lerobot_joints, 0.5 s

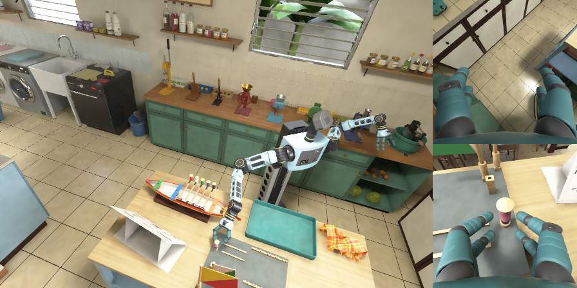R joints -43 56 41 84 -147 37 -47, 353 -770 72, 48 -62 -62, -79 -61 0, 36, tips 18 -26 131, 19 26 131, -19 26 131, -19 -26 131. L joints 99 132 -57 104 -75 93 -111, 232 612 396, 62 10 -78, 7 -99 -7, 112, tips 19 66 131, 19 -66 131, -19 -66 131, -19 66 131. Torso joints 701. Base. Camera 947 -1137 1358, -71 33 -62, 36 93 8
{"right_j1.pos": -42.5, "right_j2.pos": 55.9, "right_j3.pos": 41.4, "right_j4.pos": 84.2, "right_j5.pos": -147.0, "right_j6.pos": 37.2, "right_j7.pos": -46.6, "right_grip.pos": 32, "right_thumb_x.pos": 18.2, "right_thumb_y.pos": -26.0, "right_thumb_z.pos": 131.1, "right_index_x.pos": 18.6, "right_index_y.pos": 26.0, "right_index_z.pos": 131.4, "right_middle_x.pos": -18.6, "right_middle_y.pos": 26.1, "right_middle_z.pos": 131.2, "right_ring_x.pos": -18.6, "right_ring_y.pos": -25.9, "right_ring_z.pos": 131.1, "left_j1.pos": 99.4, "left_j2.pos": 131.6, "left_j3.pos": -56.8, "left_j4.pos": 104.0, "left_j5.pos": -74.7, "left_j6.pos": 93.1, "left_j7.pos": -110.8, "left_grip.pos": 100, "left_thumb_x.pos": 18.6, "left_thumb_y.pos": 66.1, "left_thumb_z.pos": 131.0, "left_index_x.pos": 18.6, "left_index_y.pos": -66.1, "left_index_z.pos": 131.0, "left_middle_x.pos": -18.6, "left_middle_y.pos": -66.1, "left_middle_z.pos": 131.0, "left_ring_x.pos": -18.6, "left_ring_y.pos": 66.1, "left_ring_z.pos": 131.0, "t1.pos": 701.3, "forward.pos": 0.0, "left.pos": 0.0, "turn_left.pos": 0.0}

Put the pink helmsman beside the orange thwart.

{"right_j1.pos": -38.9, "right_j2.pos": 58.5, "right_j3.pos": 36.6, "right_j4.pos": 78.7, "right_j5.pos": -146.1, "right_j6.pos": 34.4, "right_j7.pos": -46.5, "right_grip.pos": 32, "right_thumb_x.pos": 18.2, "right_thumb_y.pos": -25.5, "right_thumb_z.pos": 131.0, "right_index_x.pos": 18.6, "right_index_y.pos": 26.6, "right_index_z.pos": 131.3, "right_middle_x.pos": -18.6, "right_middle_y.pos": 25.6, "right_middle_z.pos": 131.2, "right_ring_x.pos": -18.6, "right_ring_y.pos": -25.5, "right_ring_z.pos": 131.1, "left_j1.pos": 99.4, "left_j2.pos": 131.6, "left_j3.pos": -56.8, "left_j4.pos": 104.0, "left_j5.pos": -74.7, "left_j6.pos": 93.1, "left_j7.pos": -110.8, "left_grip.pos": 100, "left_thumb_x.pos": 18.6, "left_thumb_y.pos": 66.1, "left_thumb_z.pos": 131.0, "left_index_x.pos": 18.6, "left_index_y.pos": -66.1, "left_index_z.pos": 131.0, "left_middle_x.pos": -18.6, "left_middle_y.pos": -66.1, "left_middle_z.pos": 131.0, "left_ring_x.pos": -18.6, "left_ring_y.pos": 66.2, "left_ring_z.pos": 131.0, "t1.pos": 701.4, "forward.pos": 0.1, "left.pos": 0.0, "turn_left.pos": 0.0}
